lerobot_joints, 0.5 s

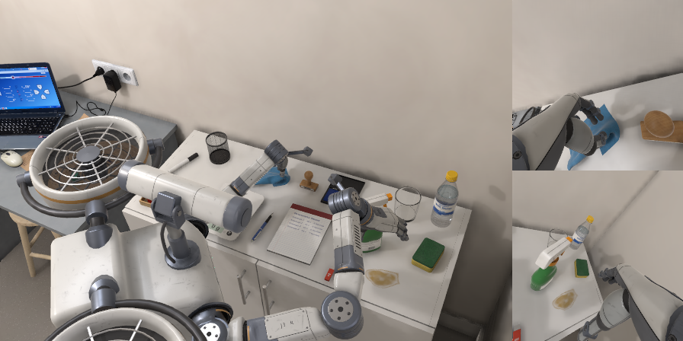R joints 99 16 -81 84 -117 88 -113, 531 9 232, 0 0 -100, 100 0 0, 96, tips 15 -12 123, 21 106 124, 4 106 125, -13 107 122, -28 104 102. L joints 22 37 13 88 -2 -97 51, 426 516 45, -1 2 -100, -26 -97 -1, 21, tips 15 -32 123, 23 -67 125, 6 -67 125, -10 -40 65, -21 -39 59. Torso joints 485. Camera 95 -703 1303, 14 70 -70, 95 -29 -10
{"right_j1.pos": 99.2, "right_j2.pos": 15.5, "right_j3.pos": -81.3, "right_j4.pos": 84.1, "right_j5.pos": -116.6, "right_j6.pos": 87.9, "right_j7.pos": -113.1, "right_grip.pos": 100, "right_thumb_x.pos": 14.9, "right_thumb_y.pos": -12.0, "right_thumb_z.pos": 123.1, "right_index_x.pos": 21.1, "right_index_y.pos": 105.6, "right_index_z.pos": 124.2, "right_middle_x.pos": 3.9, "right_middle_y.pos": 106.3, "right_middle_z.pos": 125.3, "right_ring_x.pos": -12.6, "right_ring_y.pos": 106.7, "right_ring_z.pos": 121.6, "right_little_x.pos": -28.2, "right_little_y.pos": 104.3, "right_little_z.pos": 102.2, "left_j1.pos": 21.7, "left_j2.pos": 36.9, "left_j3.pos": 13.3, "left_j4.pos": 88.1, "left_j5.pos": -2.1, "left_j6.pos": -96.7, "left_j7.pos": 51.0, "left_grip.pos": 21, "left_thumb_x.pos": 15.3, "left_thumb_y.pos": -31.5, "left_thumb_z.pos": 123.0, "left_index_x.pos": 23.4, "left_index_y.pos": -67.0, "left_index_z.pos": 125.0, "left_middle_x.pos": 6.3, "left_middle_y.pos": -67.1, "left_middle_z.pos": 124.6, "left_ring_x.pos": -9.8, "left_ring_y.pos": -40.3, "left_ring_z.pos": 65.2, "left_little_x.pos": -20.9, "left_little_y.pos": -39.1, "left_little_z.pos": 59.0, "t1.pos": 484.8}

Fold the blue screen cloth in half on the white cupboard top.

{"right_j1.pos": 99.2, "right_j2.pos": 15.5, "right_j3.pos": -81.3, "right_j4.pos": 84.1, "right_j5.pos": -116.6, "right_j6.pos": 87.9, "right_j7.pos": -113.1, "right_grip.pos": 100, "right_thumb_x.pos": 14.9, "right_thumb_y.pos": -12.0, "right_thumb_z.pos": 123.1, "right_index_x.pos": 21.1, "right_index_y.pos": 105.6, "right_index_z.pos": 124.3, "right_middle_x.pos": 3.9, "right_middle_y.pos": 106.3, "right_middle_z.pos": 125.3, "right_ring_x.pos": -12.6, "right_ring_y.pos": 106.7, "right_ring_z.pos": 121.6, "right_little_x.pos": -28.2, "right_little_y.pos": 104.3, "right_little_z.pos": 102.2, "left_j1.pos": 20.6, "left_j2.pos": 37.0, "left_j3.pos": 13.7, "left_j4.pos": 87.6, "left_j5.pos": -0.7, "left_j6.pos": -93.9, "left_j7.pos": 49.2, "left_grip.pos": 35, "left_thumb_x.pos": 14.8, "left_thumb_y.pos": -22.4, "left_thumb_z.pos": 124.3, "left_index_x.pos": 23.4, "left_index_y.pos": -71.0, "left_index_z.pos": 125.5, "left_middle_x.pos": 6.4, "left_middle_y.pos": -71.2, "left_middle_z.pos": 125.6, "left_ring_x.pos": -9.8, "left_ring_y.pos": -40.0, "left_ring_z.pos": 65.7, "left_little_x.pos": -20.6, "left_little_y.pos": -39.1, "left_little_z.pos": 59.5, "t1.pos": 484.8}
